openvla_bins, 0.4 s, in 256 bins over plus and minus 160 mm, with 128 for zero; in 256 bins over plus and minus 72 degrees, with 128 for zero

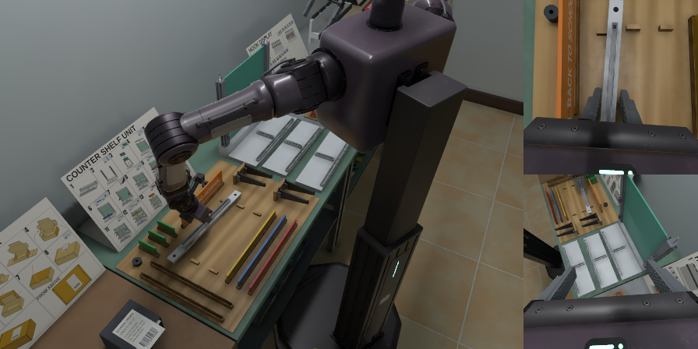R 204 -569 1567, -48 85 22, -67 -51 54, 110. L -190 139 1412, 25 38 89, 82 40 -40, 28. Base. Camera 1137, 0 -72 -69

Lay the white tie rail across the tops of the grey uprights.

128 128 128 128 128 128 255 134 136 147 128 127 128 64 128 128 128
